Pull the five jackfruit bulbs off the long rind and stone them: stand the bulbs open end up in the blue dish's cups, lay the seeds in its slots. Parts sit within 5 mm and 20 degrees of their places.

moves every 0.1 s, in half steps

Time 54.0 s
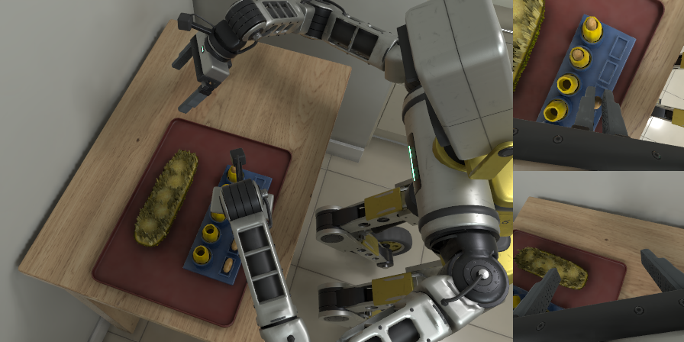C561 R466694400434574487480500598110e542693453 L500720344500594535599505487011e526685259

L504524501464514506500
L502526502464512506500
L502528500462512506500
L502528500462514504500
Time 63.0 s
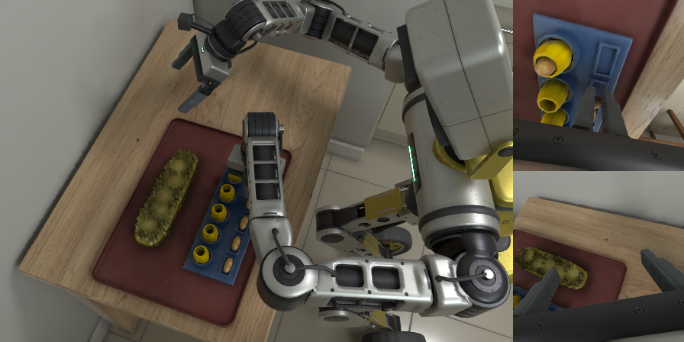C561 R466694400434574487480500598110e542693453 L506734356494598483594500467011e518678293

L500518500
L500514500502500500500
L500508500502500500511
L500504500
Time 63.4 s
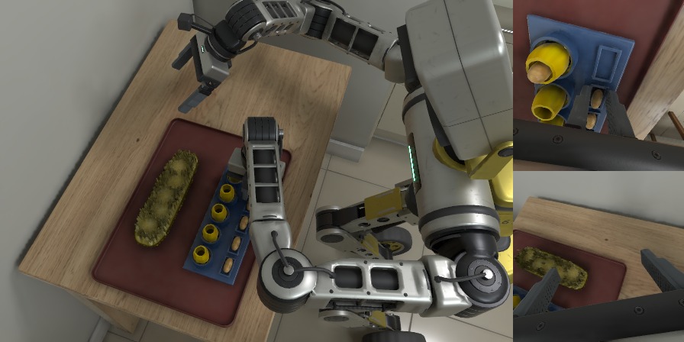C561 R466694400434574487480500598110e542693453 L506736356494599484594500467022e518679293

hold
hold
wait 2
L500488500
L500476500504498499506
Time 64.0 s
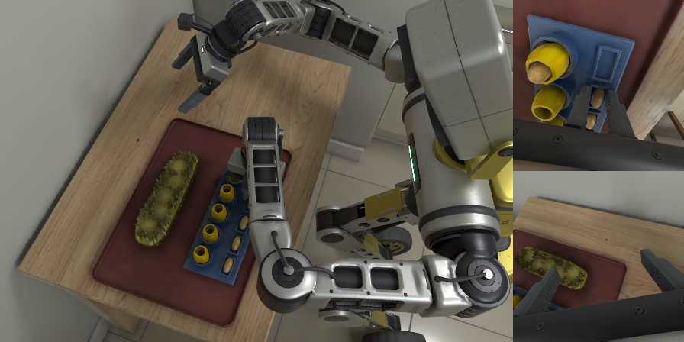C561 R466694400434574487480500598110e542693453 L506736356494599484594500467022e518679293

L500460500515494497500
L498450500525490497500
L498450500532488495500
L498460502536488494500
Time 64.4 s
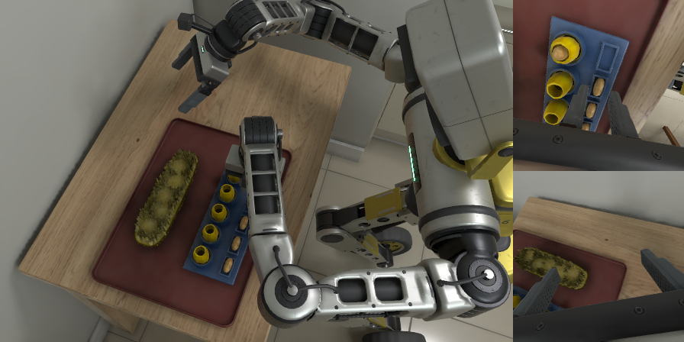C561 R466694400434574487480500598110e542693453 L505726356497600500596503473028e518677285

L494478507536488494500
L489490514536486495500
L486496517536486495500
L484498519538488494500
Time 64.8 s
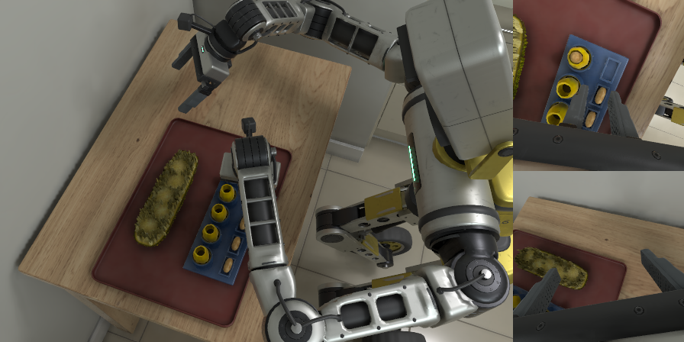C561 R466694400434574487480500598110e542693453 L503723358499596527599505484028e520682274

L484498519538488494500
L484498519538488496500
L483498521536486495500
L484498519536486494500
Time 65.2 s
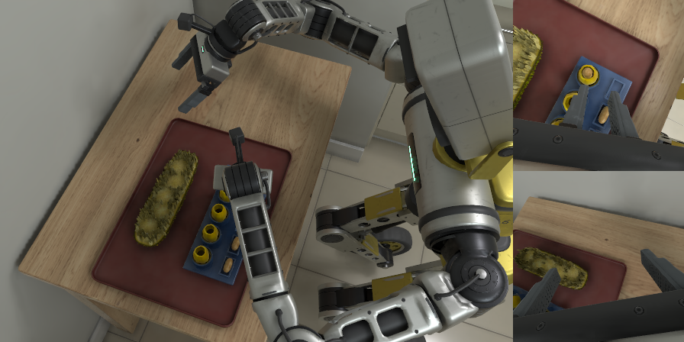C561 R466694400434574487480500598110e542693453 L499722363499583555600504496028e523693265

L486498519538488494500
L484498517538488496500
L486498515531490497500
L489498512523492497500
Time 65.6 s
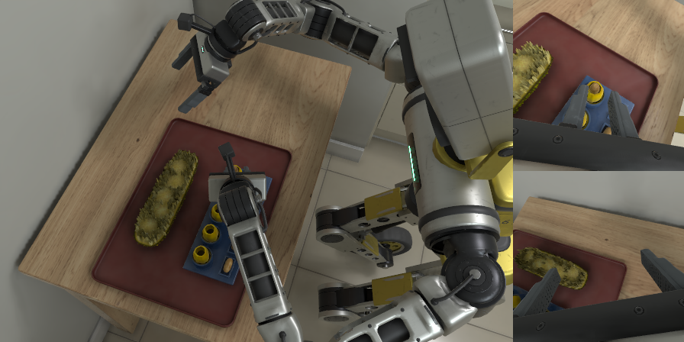C561 R466694400434574487480500598110e542693453 L496721367496567574600501505028e527701261

hold
L500500502504498499500
hold
L500500500
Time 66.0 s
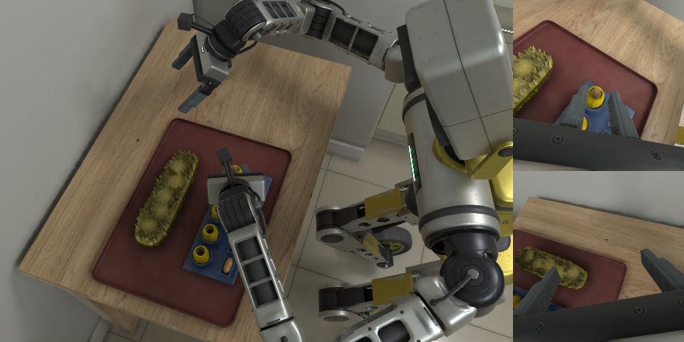C561 R466694400434574487480500598110e542693453 L496721367495564577600500506028e527702261

L500502502
L498506508
L499512516
L498516518
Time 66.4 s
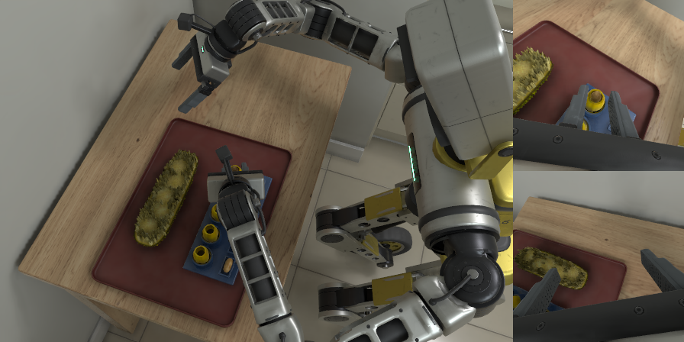C561 R466694400434574487480500598110e542693453 L495723369495564577600500506028e527702262

L499516516
L499510512
L500506508500498500500
hold
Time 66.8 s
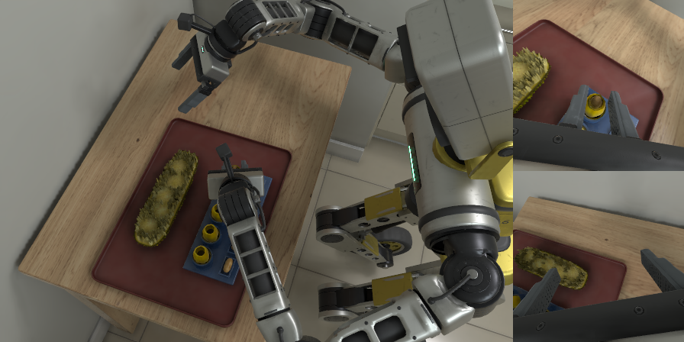C561 R466694400434574487480500598110e542693453 L495725372495564577600500507028e526703265

hold
hold
L500500500500500500481
hold
hold
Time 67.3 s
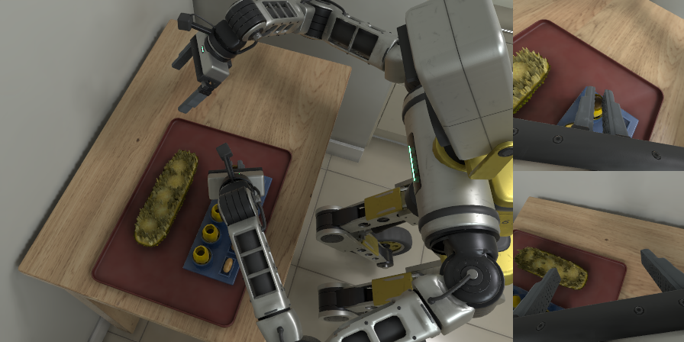C561 R466694400434574487480500598110e542693453 L495725372495564577600500507012e526703265

hold
hold
L500500500500500500497
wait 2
L500482500
L500466500
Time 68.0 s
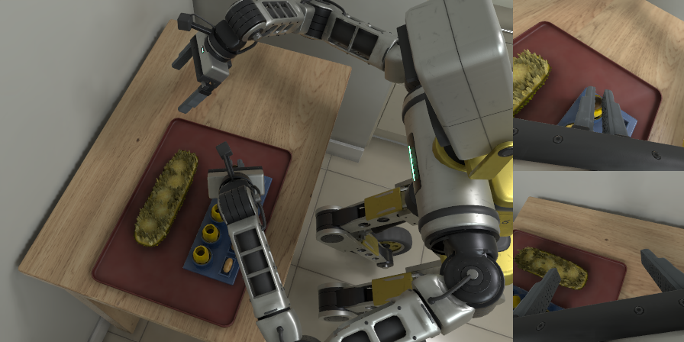C561 R466694400434574487480500598110e542693453 L495723372495564577600500507011e526703265

L500462500498500502500
L504468499494502501500
L517482496485506501500
L526496493475510503500
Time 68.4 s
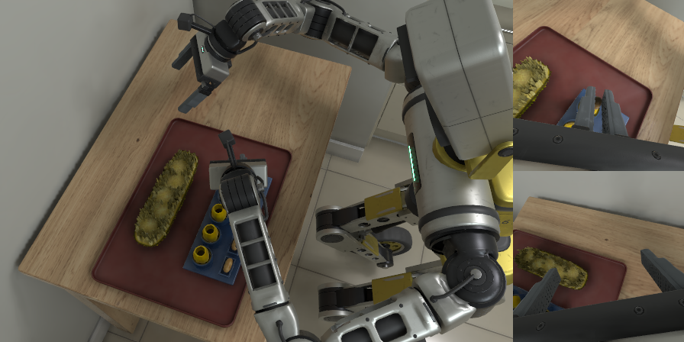C561 R466694400434574487480500598110e542693453 L498717371496570571600501504011e524698266

L535504491468512505500
L537504488464512505500
L540504486462512504500
L536504487462514506500
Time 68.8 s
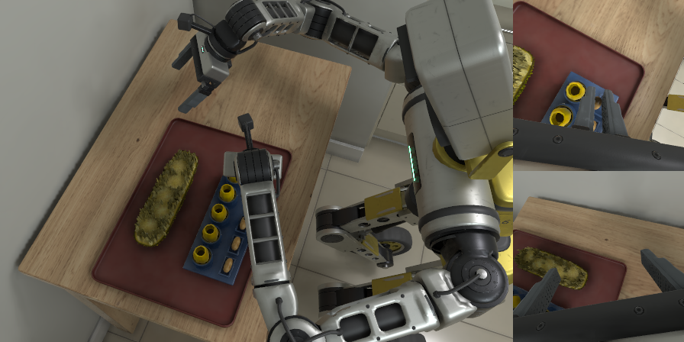C561 R466694400434574487480500598110e542693453 L506718369499586550600505494011e521689271

L526512491462514506500
L517518498462512504500
L508524500462512504500
L504526501464514505500
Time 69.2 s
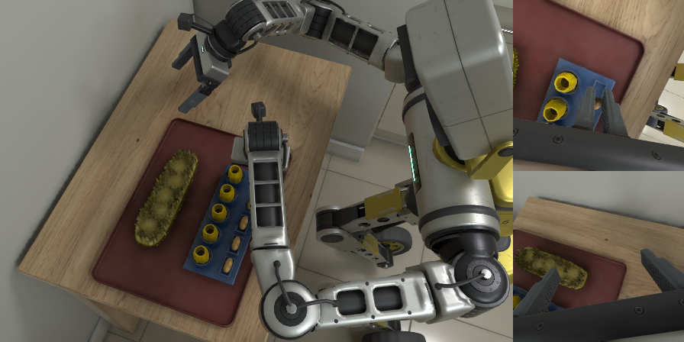C561 R466694400434574487481500598110e542693453 L509723368499597524598505483011e518681282

L502528500464514505500
L502528500462512506500
L502526500462512506500
L502526500464512505500
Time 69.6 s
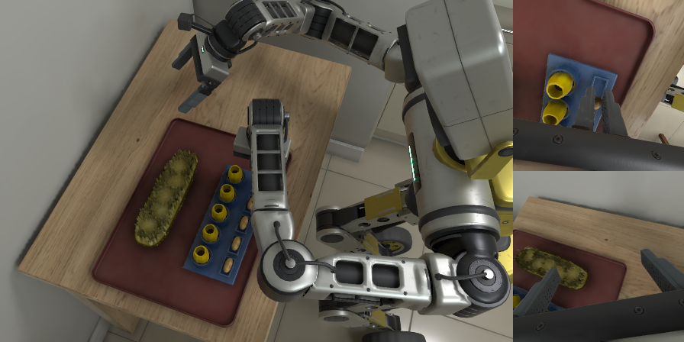C561 R466694400434574487481500598110e542693453 L509728368497600497596502472011e518677296

L500522500471510504500
L500516500479508504500
L500508500489506504500
L500502500496502501500
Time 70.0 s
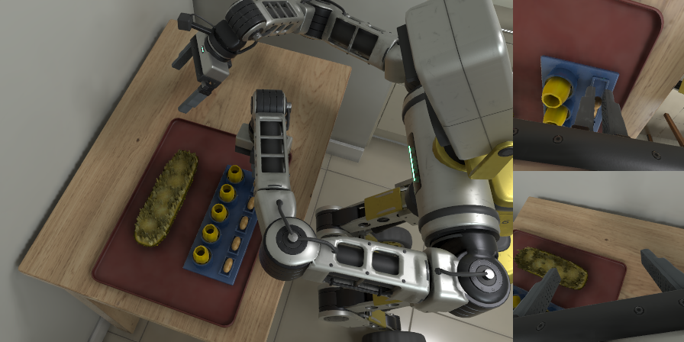C561 R466694400434574487480500598110e542693453 L509731368494598483594500467011e519676305

hold
hold
L500510500
L502518498502500500500
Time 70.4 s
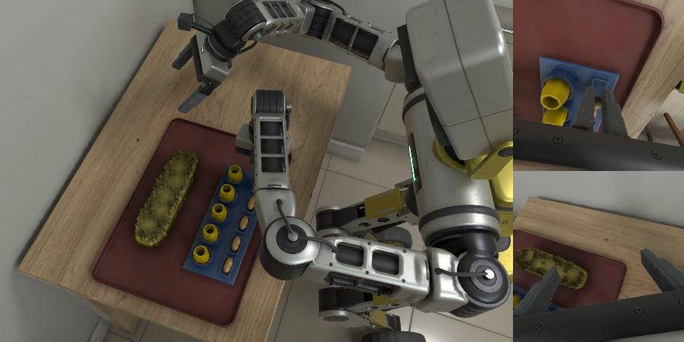C561 R466694400434574487480500598110e542693453 L510733368494598483594500467011e519677305

L502522498
L500518500
L500514500
L500508500500500500511
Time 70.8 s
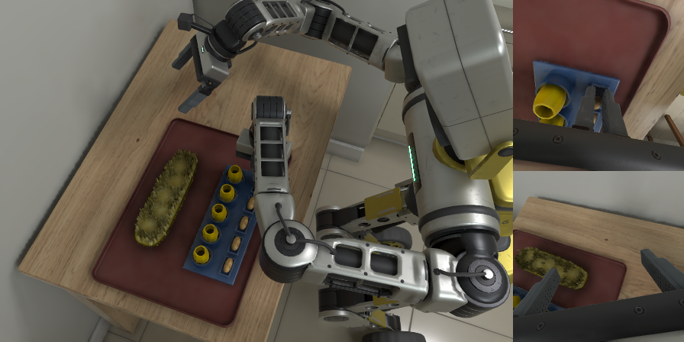C561 R466694400434574487480500598110e542693453 L510736368494599484594500467011e519679305

L500504500
hold
hold
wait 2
L500480500
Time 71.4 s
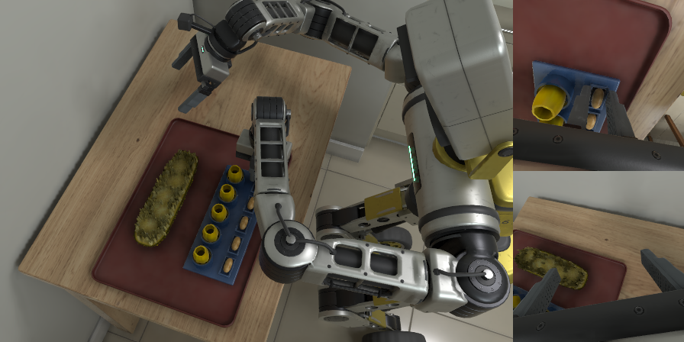C561 R466694400434574487480500598110e542693453 L510736368494599484594500467022e519679305

L500456500502500500500
L498426498509498498500
L498404491518494494540
L491398474526492493540
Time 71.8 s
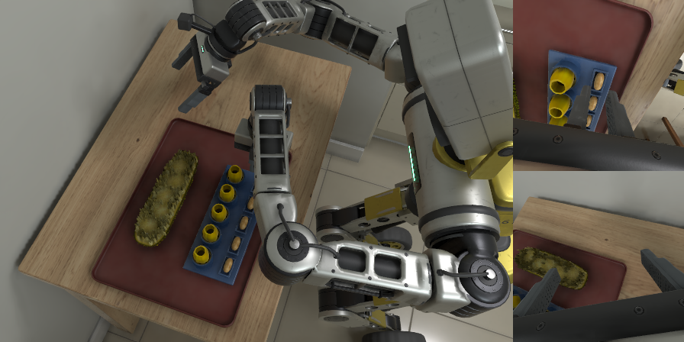C561 R466694400434574487480500598110e542693453 L509722367496600491595501469024e519673301

L487404458530492492540
L482414441532490493540
L478426430535490491540
L477454425535490489517
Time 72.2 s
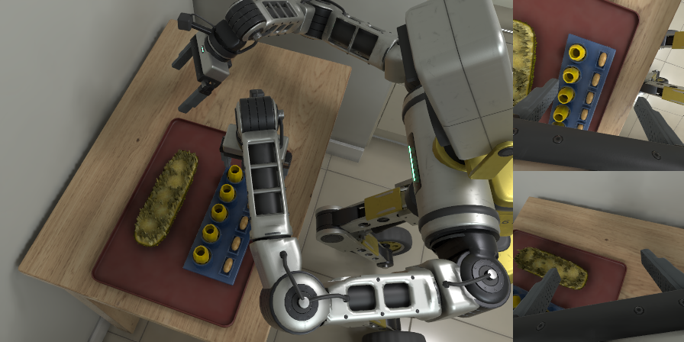C561 R466694400434574487480500598110e542693453 L506703355501599515597502476104e520670279

L476482423535490489500
L476496423535490491500
L477498425535490491500
L482498441528492494500e539528425
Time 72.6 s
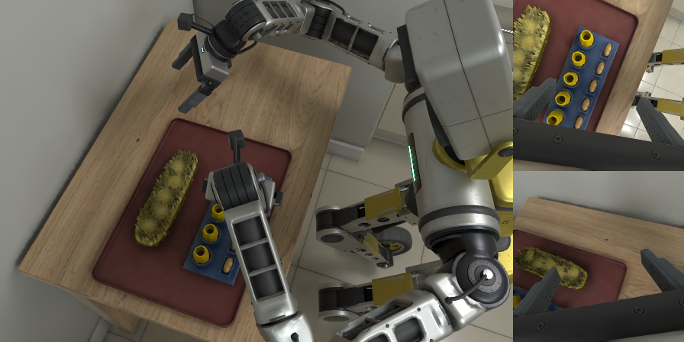C561 R466694400434574487480500598110e542693453 L501700339506591541599501484110e527679257

L489500459520494494500
L494500480
L497500493502498498500
hold
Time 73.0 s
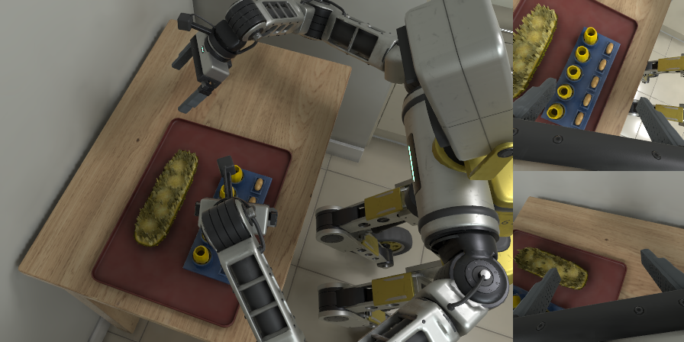C561 R466694400434574487480500598110e541693453 L499700333507587550599500487110e531681250

hold
hold
hold
hold
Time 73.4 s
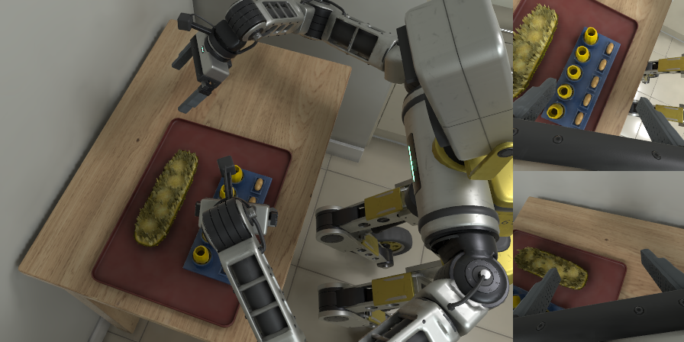C561 R466694400434574487480500598110e541693453 L499700333506587550599500487110e531681250

hold
hold
hold
hold
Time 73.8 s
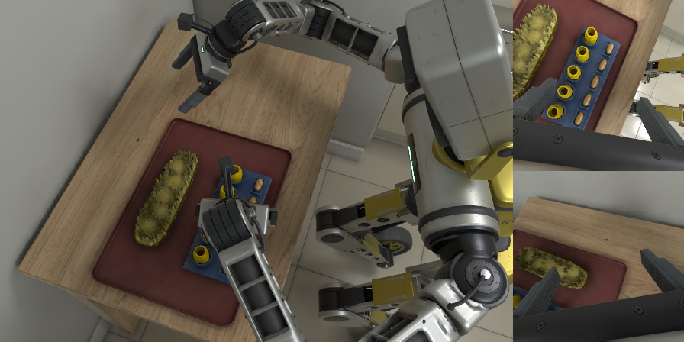C561 R466694400434574487480500598110e541693453 L499700333506587550599500487110e531681250

done
